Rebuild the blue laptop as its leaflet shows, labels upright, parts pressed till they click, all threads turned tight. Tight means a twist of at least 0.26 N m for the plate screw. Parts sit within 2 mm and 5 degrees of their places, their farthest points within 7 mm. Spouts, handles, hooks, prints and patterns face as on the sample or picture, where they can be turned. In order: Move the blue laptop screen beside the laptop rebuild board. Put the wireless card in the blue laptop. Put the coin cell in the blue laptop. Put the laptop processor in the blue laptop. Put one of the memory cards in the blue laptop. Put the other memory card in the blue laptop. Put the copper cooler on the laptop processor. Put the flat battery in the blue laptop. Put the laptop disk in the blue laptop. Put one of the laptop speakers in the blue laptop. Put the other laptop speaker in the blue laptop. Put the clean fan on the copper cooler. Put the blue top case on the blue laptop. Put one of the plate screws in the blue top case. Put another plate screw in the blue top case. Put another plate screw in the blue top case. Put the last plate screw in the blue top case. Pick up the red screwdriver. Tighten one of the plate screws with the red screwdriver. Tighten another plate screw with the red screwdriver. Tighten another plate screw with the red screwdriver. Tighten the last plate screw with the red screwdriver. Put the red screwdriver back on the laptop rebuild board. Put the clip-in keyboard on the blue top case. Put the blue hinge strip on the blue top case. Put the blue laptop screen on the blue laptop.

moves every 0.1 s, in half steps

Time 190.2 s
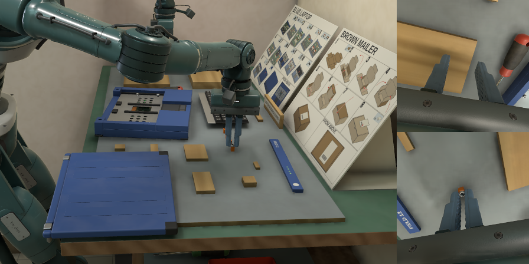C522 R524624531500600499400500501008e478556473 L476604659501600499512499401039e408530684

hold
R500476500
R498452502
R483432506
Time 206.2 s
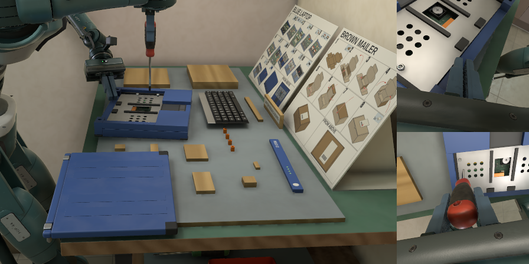C522 R468578608500600500513500401033e479533533 L444618598534557425409501459003e382553689

L502510498
L500512500
hold
hold
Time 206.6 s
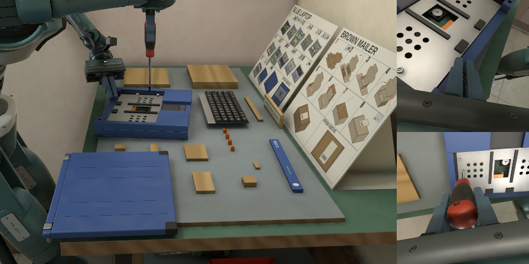C522 R468578608499600500514500401033e478534534 L444618597535556425409502459003e382554689

R523504507
R543508513
R533510510
R513510506
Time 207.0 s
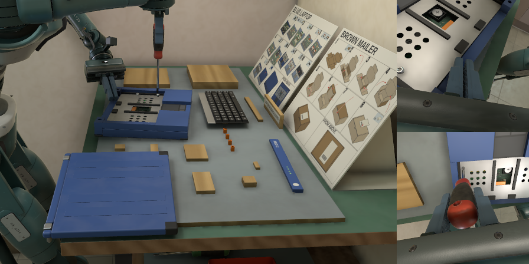C522 R474580610499600500514500401033e478534535 L445618597535556425409502459003e382554689

R502510502500500498500
R500512500
hold
hold
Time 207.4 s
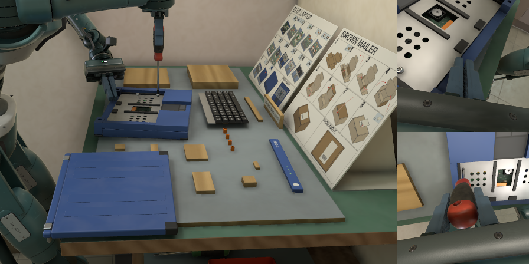C522 R474581610500600500514500401033e478535535 L444618597535556425409502459003e382554689

R502508500500546500500
R502508500500592500500
R502506498500610500500
R502506498502612500500
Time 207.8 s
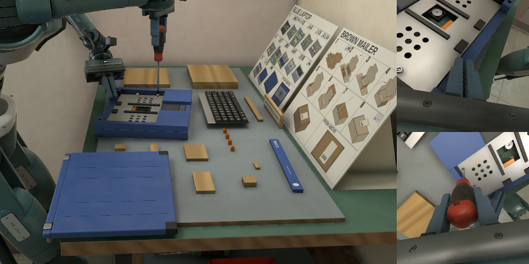C522 R474582610500600500453500412033e478535535 L444618597535556425409502459003e382554689

R500506498502614500500
R500506498500612500500
R500506500500612500500
R500506500500612500500
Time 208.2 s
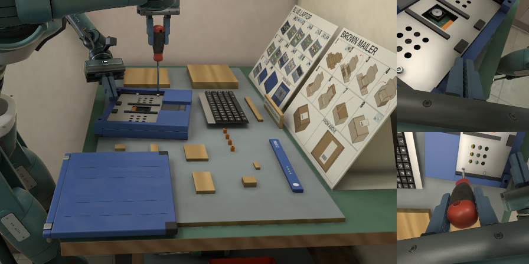C522 R474582609500600500403500474033e478534535 L444618597535556425409502459003e382554689

R500506500500612500500
R500506500500614500500
R500506500500614500500
R500506500500614500500
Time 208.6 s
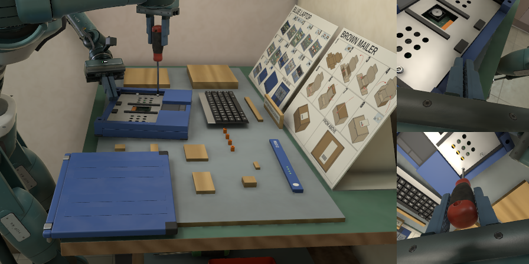C522 R474582609500600500416500554033e478533535 L444618597535556425409502459003e382554689

R500506500500612500500
R500506500500612500500
R500506502500614500500e500506500
R500506502500614500500
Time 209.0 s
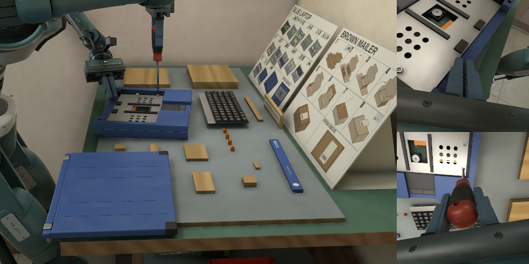C522 R473582609500600500482500598033e478533535 L444618597535556425409502459003e382554689

R500506502500612500500
R500506502500612500500
R500506502500614500500
R502506502500614500500
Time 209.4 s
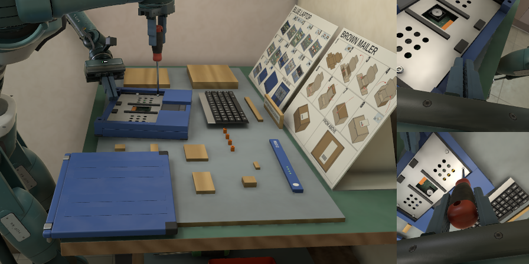C522 R473582610500600500560500580033e478532535 L444618597535556425409502459003e382554689

R502506502500612500500
R502506502500606500500
R502506502500568500500
hold
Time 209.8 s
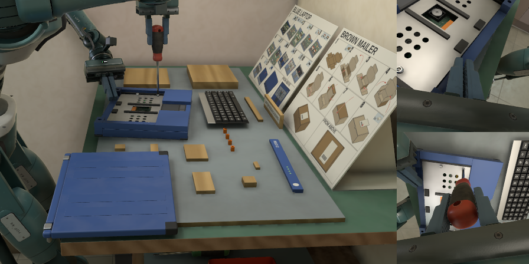C522 R473582610500600500595500532033e478531535 L444618597535556425409502459003e382554689

hold
hold
R502496500500496500500
R502490500500486502500
R500490500500446500500
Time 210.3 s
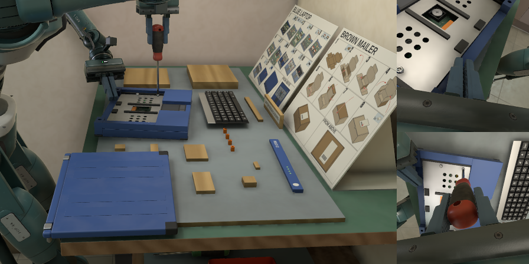C522 R473581610500600499593500536033e478531535 L444618597535556425409502459003e382554689

R500494500500406500500
R500498498500386500500
R500500498500382500500
R500500498500382500500
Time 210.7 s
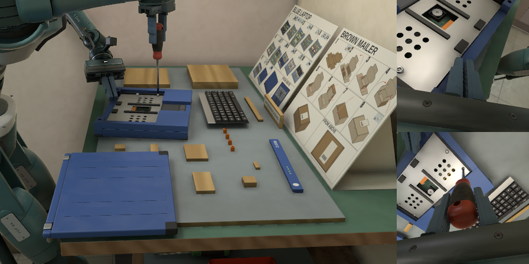C522 R473580610500600500542500591033e478531535 L444618597535556425409502459003e382554689

R502500498498382500500
R502500498498382500500
R502500500500380500500
R502500500500380500500
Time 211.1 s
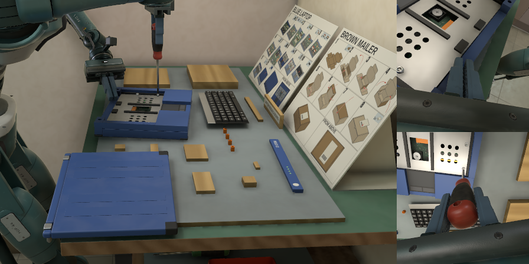C522 R473580609500600500458500591033e478532535 L444618597535556425409502459003e382554689

R502500500500380500500
R502500500500382500500
R502500500500382500500
R502500500498382500500
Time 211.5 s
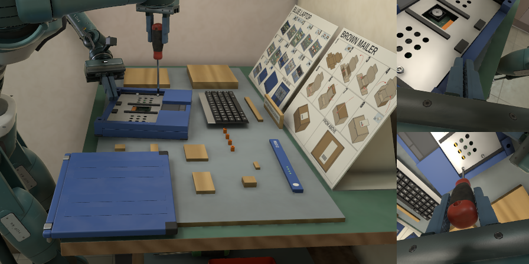C522 R474580609500600500403500525033e478533534 L444618597535556425409502459003e382554689

R502500500498382500500
R502500502500382502500
R502500502500380502500
R502500502500380500500
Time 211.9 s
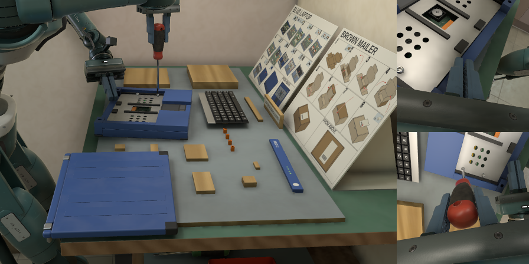C522 R474580609500600500419500442033e478534535 L444618597535556425409502459003e382554689

R502498502500382500500
R502498502500382500500
R502500502500382500500
R500500502498380500500
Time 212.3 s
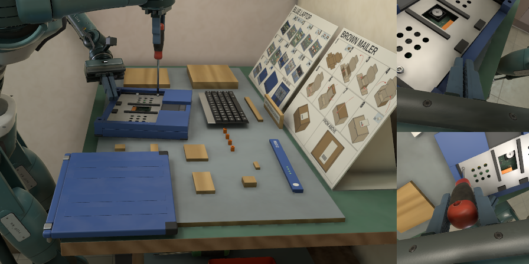C522 R474580610500600500492500400033e478534535 L444618597535556425409502459003e382554689

R500500502498388500500
R500500502500430500500
R500500500500474500500
hold
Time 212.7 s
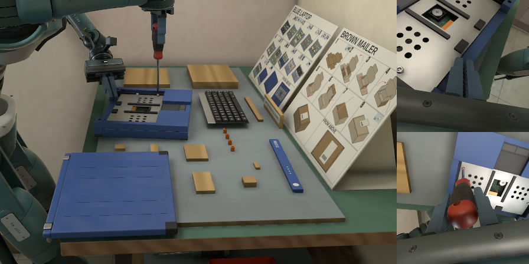C522 R474580610500600500544500410033e478534535 L444618597535556425409502459003e382554689

hold
R502510502500500500500
R502518502500508500500
R502514502500548500500
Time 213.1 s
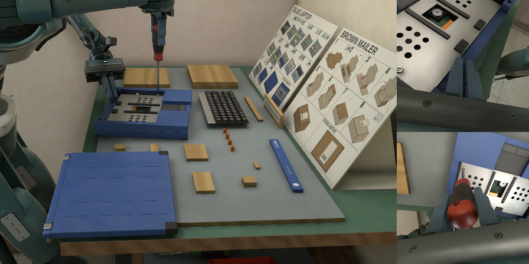C522 R474582610500600500542500409033e478535536 L444618597535556425409502459003e382554689

R502508500500592500500
R502508500500616500500e500510500
R502508500502620500500 Le504500500
R502508500502622500500
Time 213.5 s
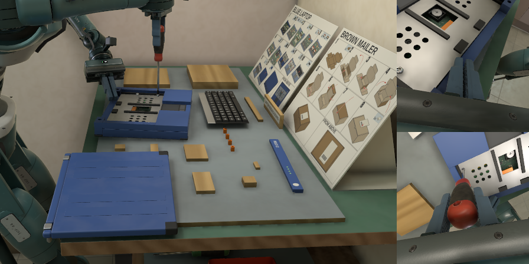C522 R474582610500600499469499405033e478535536 L444618597535556425409502459003e382554689

R502508498502622500500
R500508500502622500500
R500508500500622500500
R500508500500620500500
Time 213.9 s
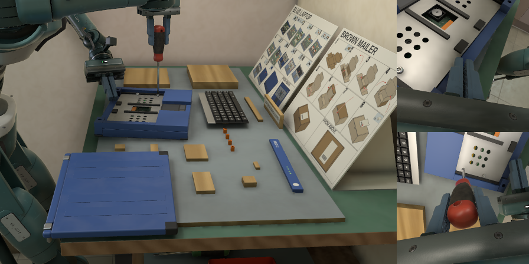C522 R474582609500600500407500464033e478534535 L444618597535556425409502459003e382554689

R500508500502620500500
R500508500502622500500
R502508502500622500500e500508500
R502508502500622500500
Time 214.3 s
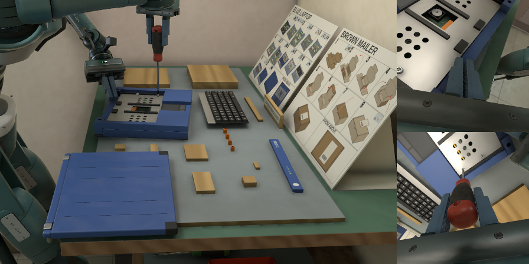C522 R474582609500600500413500549033e478534535 L444618597535556425409502459003e382554689

R500508502500622500500
R500508502502622500500
R500508502502620500500
R502508502500620500500
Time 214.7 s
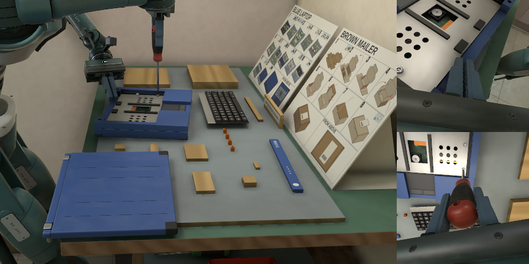C522 R473582609500600500483500598033e478534535 L444618597535556425409502459003e382554689

R502508502500622500500
R502508502500622500500
R502508502500622500500
R502508502500622500500
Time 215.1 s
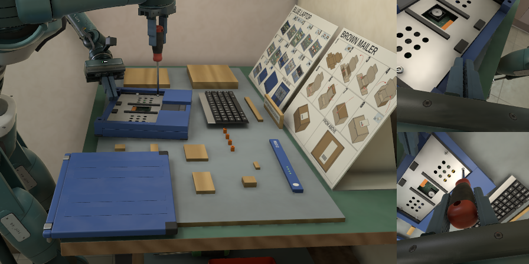C522 R473582610500600500565500576033e478533535 L444618597535556425409502459003e382554689

R502506502500612500500
R502500502500568500500
R502494500500514500500
R500492500500452500500
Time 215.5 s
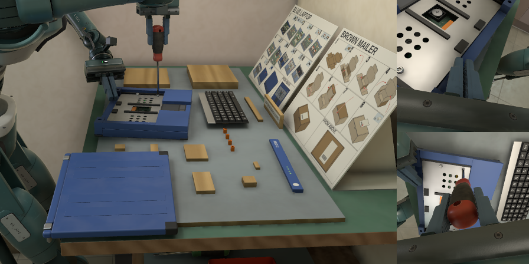C522 R473582610500600500593500536033e478532535 L444618597535556425409502459003e382554689

R500494500500406500500
R500498500500386500500
R500500498500384500500
R502500498500382500500
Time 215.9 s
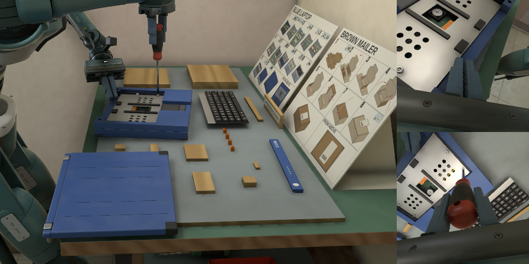C522 R473581610500600500542500591033e478533535 L444618597535556425409502459003e382554689

R502500498500382500500
R502500498500382500500
R502500498500382500500
R502500500500380500500
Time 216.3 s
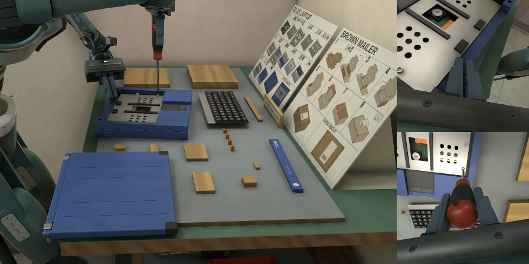C522 R474581609500600500458500591033e478533535 L444618597535556425409502459003e382554689

R502500500500382500500
R502500500500382500500
R502500500500380500500
R504500502500380500500
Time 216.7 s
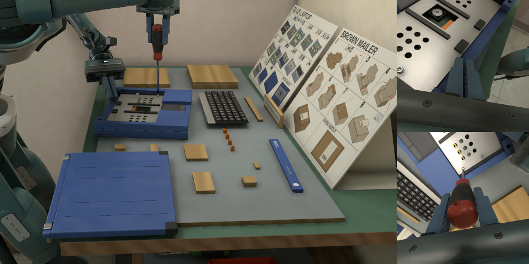C522 R474581609499600500403499525033e478534535 L444618597535556425409502459003e382554689

R504498502500382500500
R502498502500382500500
R502500502500382500500
R502500502500382500500
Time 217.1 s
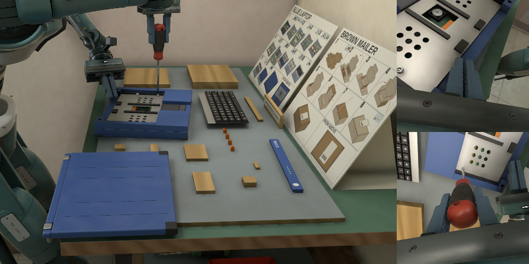C522 R474581610499600500418500442033e478534535 L444618597535556425409502459003e382554689

R502500502500382500500
R500500502500380500500
R500500502500380500500
R500500502500382500500
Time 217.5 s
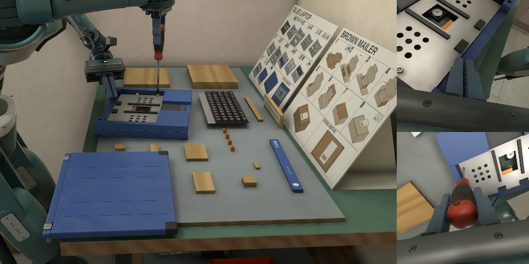C522 R474581610499600500492500400033e478535535 L444618597535556425409502459003e382554689

R500500502500390500500
R500500502500430500500
R500500500500472500500
hold
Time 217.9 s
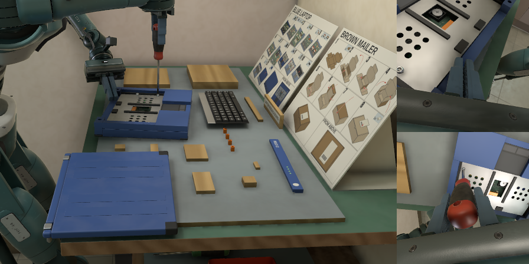C522 R474581610499600500544501410033e478535535 L444618597535556425409502459003e382554689

hold
R500508500
R500514500498508500500
R502512498500548500500
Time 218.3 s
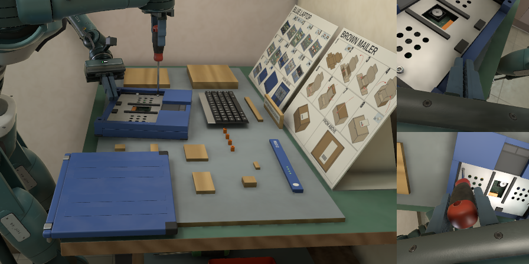C522 R474582610500600500542500409033e478535535 L444618597535556425409502459003e382554689

R502508498500594500500e502512498
R502508498500616500500e502508498
R500508500500620500500e500504500 Le502504500
R500508498500622500500
